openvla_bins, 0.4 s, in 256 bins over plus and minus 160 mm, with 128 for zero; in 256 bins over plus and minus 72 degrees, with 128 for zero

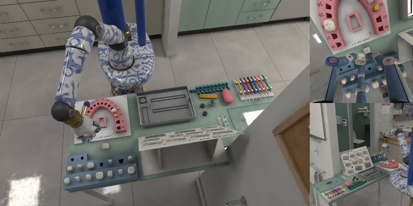R -285 134 947, 13 42 90, 77 53 -36, 25, tips 0 -21 146, 18 10 146, -18 10 146. Base. Camera 1030, 0 -50 -87

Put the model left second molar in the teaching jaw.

75 94 157 130 107 85 19 128 128 128 128 128 128 128 128 128 128 128 128
